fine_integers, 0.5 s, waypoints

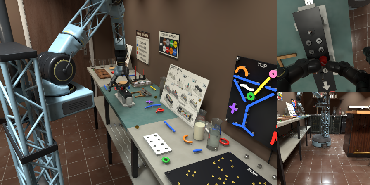R 640 288 1007, 0 0 -100, -82 58 0, 8, tips 0 -17 158, 30 95 176, 0 14 160, -30 95 176. Base. Camera -242 -886 1554, 62 69 -37, 74 -67 0
63994,28826,100711,-14465,27858,4,772,0,-1726,15785,3034,9495,17612,0,1376,15989,-3034,9506,17636,0,0,0

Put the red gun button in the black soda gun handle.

64011,28890,100046,-14464,27848,4,0,0,-1383,15635,3034,9464,17625,0,893,15779,-3034,9505,17557,4,0,-1
